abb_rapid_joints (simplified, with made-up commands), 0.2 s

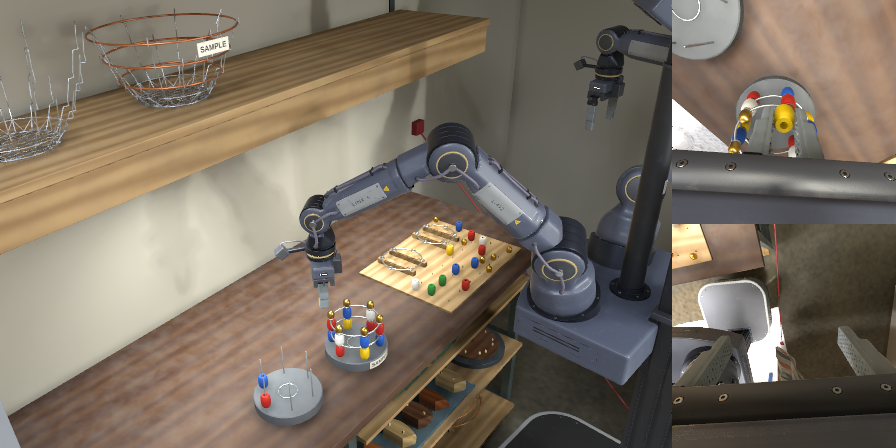R joints -17 -19 -22 102 -27 93 -6, 278 -376 378, 0 0 -100, 0 -100 0, 110. L joints 30 32 -12 74 -10 61 18, 452 543 157, 0 0 -100, 80 -60 0, 19. Torso joints 564. Base. Camera -429 1287 993, 65 -59 -48, -69 -73 -4
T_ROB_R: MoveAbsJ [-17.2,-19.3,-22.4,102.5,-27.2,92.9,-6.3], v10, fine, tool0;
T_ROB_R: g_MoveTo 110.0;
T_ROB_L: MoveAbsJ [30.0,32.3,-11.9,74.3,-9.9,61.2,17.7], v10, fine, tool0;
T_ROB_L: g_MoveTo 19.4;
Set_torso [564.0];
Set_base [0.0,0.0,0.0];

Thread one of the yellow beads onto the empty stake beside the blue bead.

T_ROB_L: MoveAbsJ [36.6,37.7,-11.3,62.8,-7.6,65.5,10.8], v300, fine, tool0;
T_ROB_L: g_MoveTo 10.3;
Set_base [0.0,0.1,0.0];
